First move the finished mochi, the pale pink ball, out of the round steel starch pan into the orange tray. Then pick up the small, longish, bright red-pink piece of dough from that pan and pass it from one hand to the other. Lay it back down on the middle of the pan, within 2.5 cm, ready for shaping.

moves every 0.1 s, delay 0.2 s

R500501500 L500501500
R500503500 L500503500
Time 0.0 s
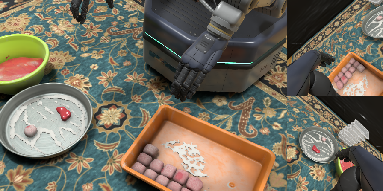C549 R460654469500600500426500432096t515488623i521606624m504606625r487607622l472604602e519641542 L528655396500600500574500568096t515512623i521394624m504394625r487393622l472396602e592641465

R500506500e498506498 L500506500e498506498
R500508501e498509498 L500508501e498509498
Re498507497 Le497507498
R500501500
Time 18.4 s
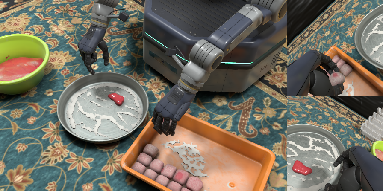C549 R460701454518597484433500426029t515516625i515577625m506544574r490540566l479539559e462623554 L519700393499600500572501570026t515474624i521434625m504434625r488440622l472438609e593642466

R520515477496494495500 L508543497
R512516485497496497500 L502534499
R505515494 L500523500
R501510499 L500512500
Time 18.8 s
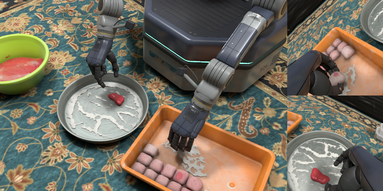C549 R470706444527594480440501420031t515515625i515578625m506544574r490540567l479539559e463627545 L526718390500600500569500573026t515474624i521434625m504434625r488440622l472438609e591643465

hold
hold
hold
hold
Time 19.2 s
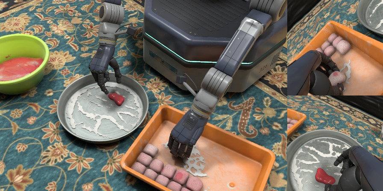C549 R471709443527594479440500420031t515515625i515578625m506544574r490540567l479539559e465628544 L526722390500600500569500573025t515474624i521434625m504434625r488440622l472438609e591643464

hold
hold
hold
hold
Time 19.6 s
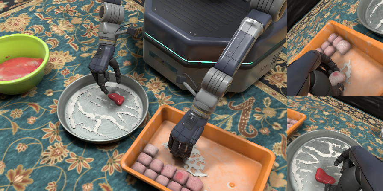C549 R471709443527594479440500420031t515515625i515578625m506544574r490540567l479539559e465628544 L526722390500600500569500573025t515474624i521434625m504434625r488440622l472438609e591643464

hold
hold
hold
hold
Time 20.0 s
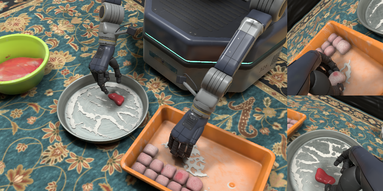C549 R471709443527594479440500420031t515515625i515578625m506544574r490540567l479539559e465628544 L526722390500600500569500573025t515474624i521434625m504434625r488440622l472438609e591643464

hold
R500509499e497499496 Lt500499500i500500501m500499500r500498500l500498501
R500517499e501502494 Lt500504500i500495500m500494500r500491501l500491501
R500521500e505506494 L501501500t500509500i500490500m500489500r500483500l500485500
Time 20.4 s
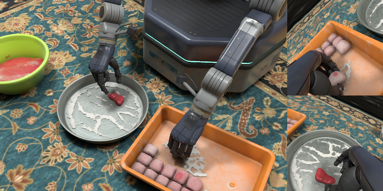C549 R471710443527594479440500420031t515515625i515578625m506544574r490540567l479539559e465628544 L526722390500600500569500573025t515474624i521434625m504434625r488440622l472438609e591643464

R500521500e507507494 Lt500510500i500488500m500489500r500487500l500484500
R500520500500500500500e507506494 Li500492500r500489499l500489499
R500517500e507505495 Lt500504500r500495500
R499510500 Lr500497500
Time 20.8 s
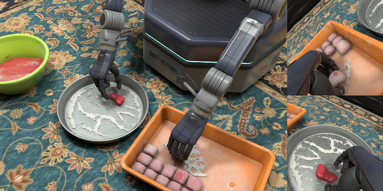C549 R471717443527594479440500420031t515515625i515578625m506544574r490540567l479539559e467631541 L527722391500600500569500573043t515482624i521424626m504424625r488425622l472423610e591643464

hold
hold
hold
hold
